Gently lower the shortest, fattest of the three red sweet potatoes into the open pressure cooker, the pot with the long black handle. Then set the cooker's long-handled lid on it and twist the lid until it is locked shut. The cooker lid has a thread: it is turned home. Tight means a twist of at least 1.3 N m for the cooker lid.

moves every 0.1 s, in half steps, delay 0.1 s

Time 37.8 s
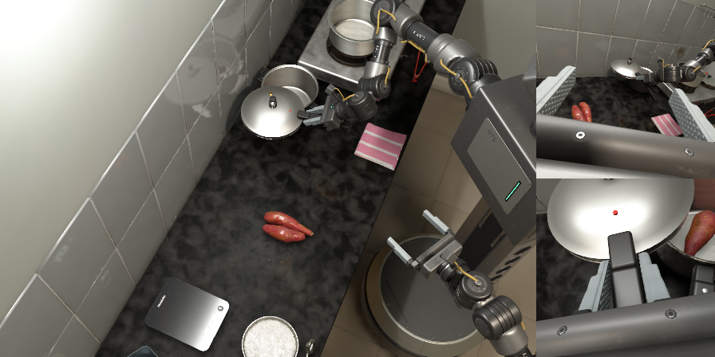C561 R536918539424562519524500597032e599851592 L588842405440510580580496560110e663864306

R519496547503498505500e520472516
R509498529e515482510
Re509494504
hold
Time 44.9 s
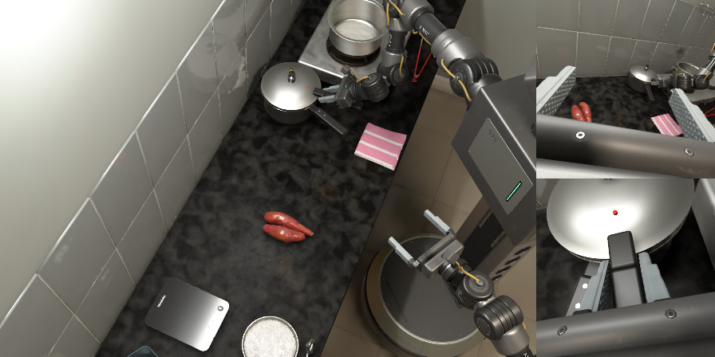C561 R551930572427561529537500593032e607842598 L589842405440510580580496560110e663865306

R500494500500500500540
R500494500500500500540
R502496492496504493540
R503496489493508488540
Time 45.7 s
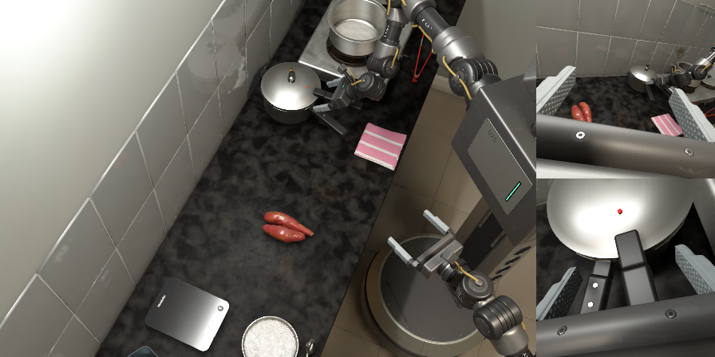C561 R550928569434569531544501590110e607834599 L588842405440510580580496560110e663865306

R504494491494510485500
R505496493494510485500
R502494492494512485500
R501496490492514482500
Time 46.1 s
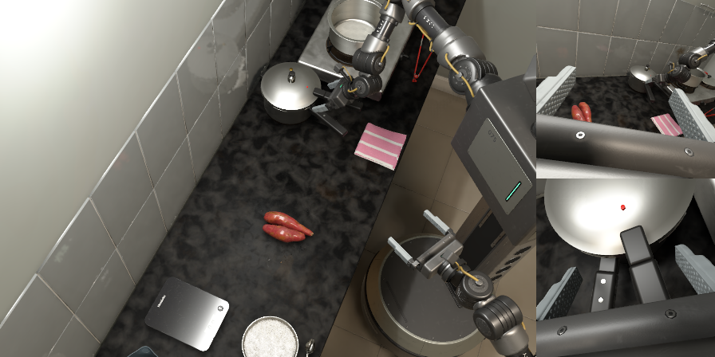C561 R550927567443576531550501587110e606833598 L588842405440510580580496560110e663865306

R501496490493512483500
R501496493495510487500
R503498496497506490500
hold
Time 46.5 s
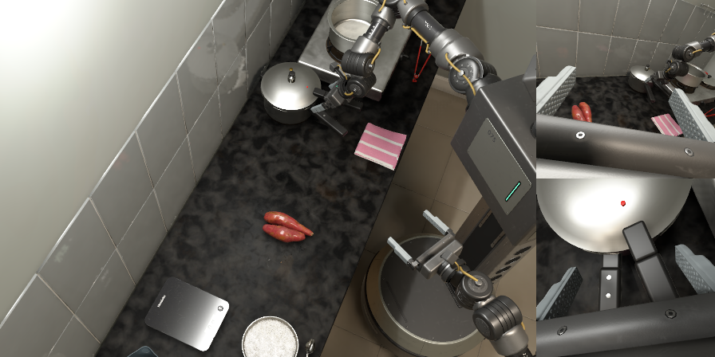C561 R550926565453582532556501583110e601837596 L588842405440510580580496560110e663864306

hold
hold
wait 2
R502502499
hold
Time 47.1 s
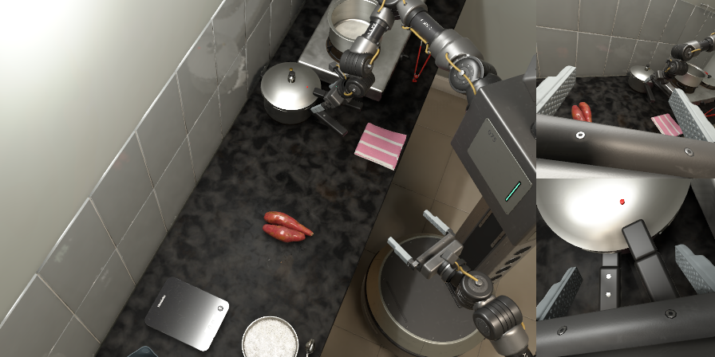C561 R550926565454583532557500582110e600838595 L588842405440510580580496560110e663864306

R502502499
hold
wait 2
R497508502496500493500
R496516505490500487500
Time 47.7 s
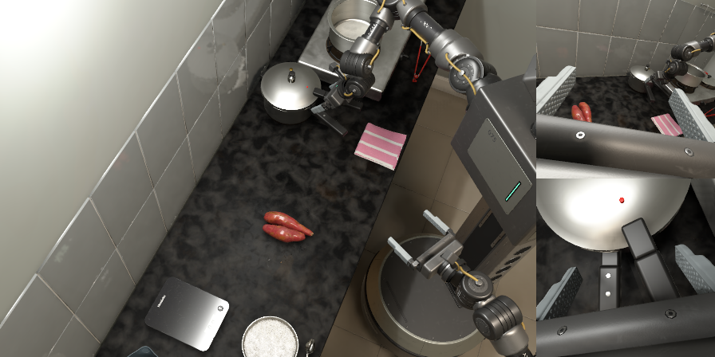C561 R551926565454583532557500582110e600838595 L588842405440510580580496560110e663865306

R490524508487498480500
R490532508485498477500
R492540507488498482500
R497544502492498490500
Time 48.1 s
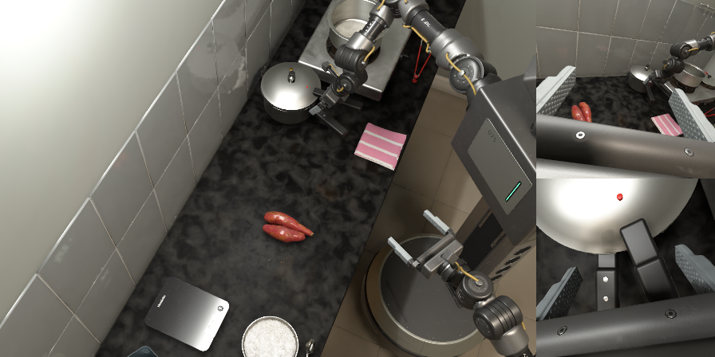C561 R549930566463589526556500583110e601836596 L588842405440510580580496560110e663864306

R500540500
R502530499499500498460
R503516501499500498460
R500508500500500500460
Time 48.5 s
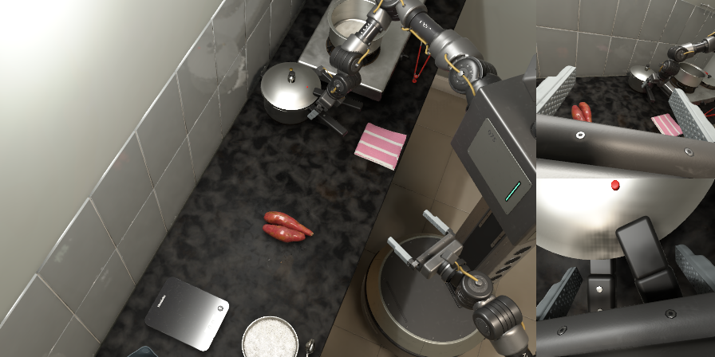C561 R549939566469593521555500583110e600839595 L588842405440510580580496560110e663864306

R500502500500500500460
R502502503500500500460
R501502506502500499466
hold
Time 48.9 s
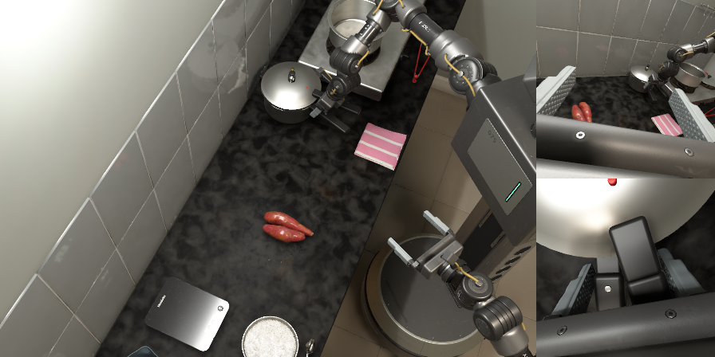C561 R548940565468593520555501583071e600840595 L588842404440510580580496560110e663864306

hold
hold
hold
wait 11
R501498502500500500530
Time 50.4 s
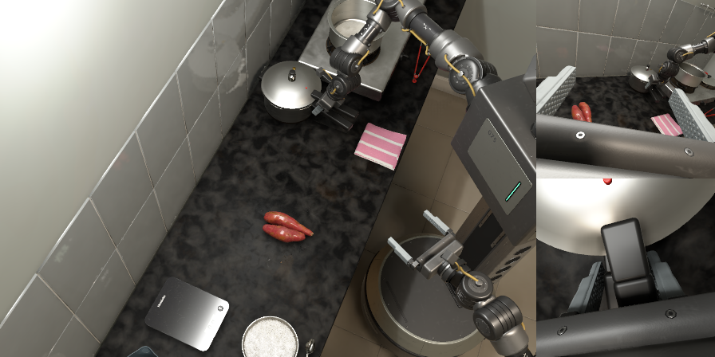C561 R549940566468593520555500584049e600840595 L588842405440510580580496560110e663865306

R500498500
R500496500
R501492497
R506476494
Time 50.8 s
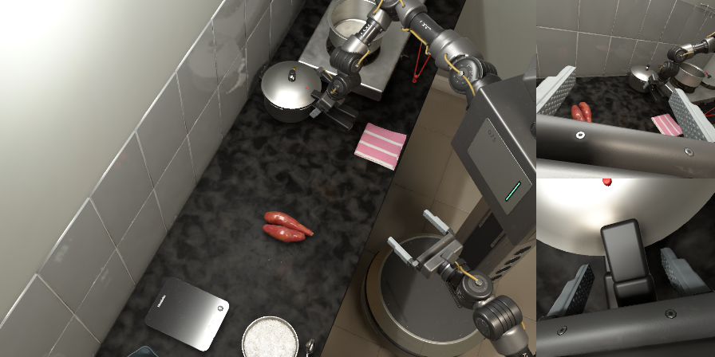C561 R549939566468593520555501584079e600839595 L588842405440510580580496560110e663865306

R514454492
R523426487
R525408484
R525410484
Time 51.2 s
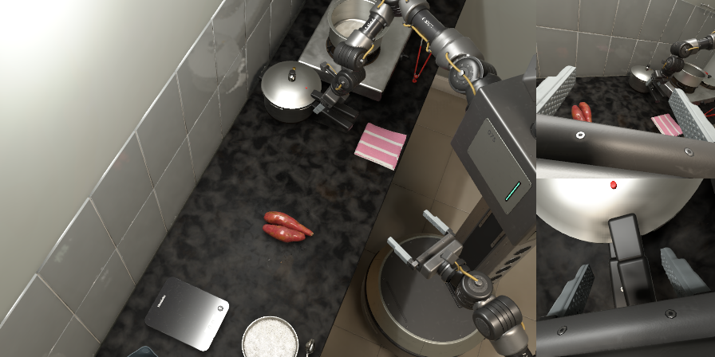C561 R551931564468593520555501584079e601835596 L588842405440510580580496560110e663865306

R521424488
R514448492
R509468495
R503484498
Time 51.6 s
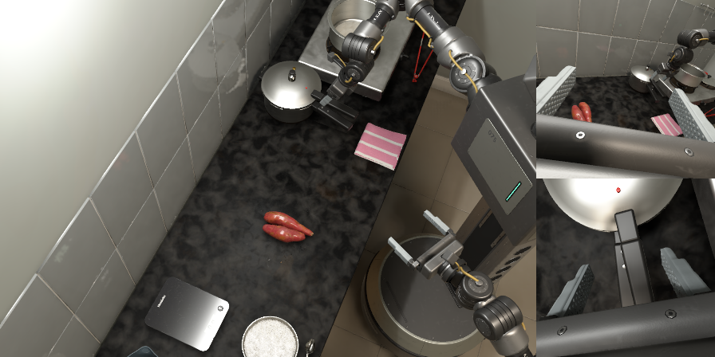C561 R555915561468593520555501584079e603830598 L588842405440510580580496560110e663865306

hold
hold
hold
hold
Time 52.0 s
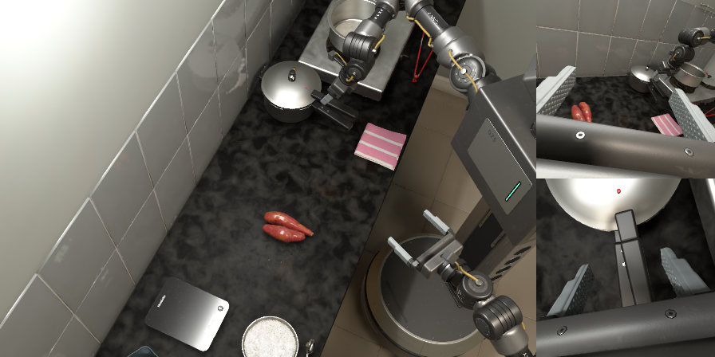C561 R556914561468593520555500584079e603830598 L588842405440510580580496560110e663865306

hold
hold
hold
hold
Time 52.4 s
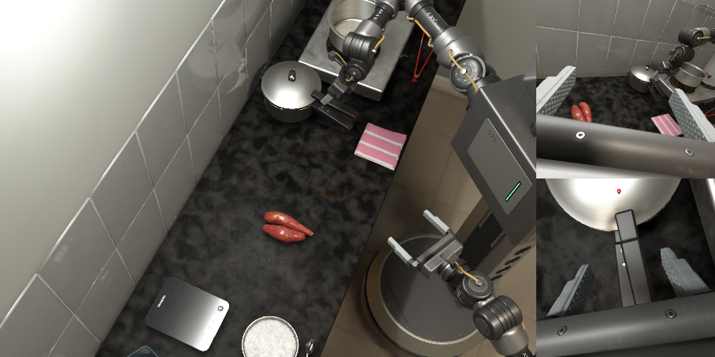C561 R556914561468593520555500584079e603830598 L588842405440510580580496560110e663865306

hold
